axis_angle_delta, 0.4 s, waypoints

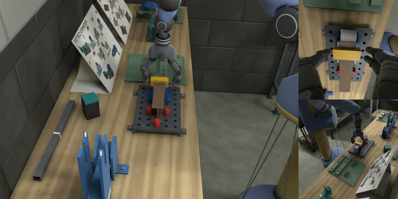R 431 -558 106, 0 0 -100, -81 59 0, 101, tips 0 -63 176, 15 61 178, -15 60 178. Camera 1110 359 868, -45 -66 -61, -84 54 3

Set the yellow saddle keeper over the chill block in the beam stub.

position: 0.0 0.0 5.2; gripper: 10.1; thumb: 0.0 0.0 0.0; index: 0.0 0.0 0.0; middle: 0.0 0.0 0.0
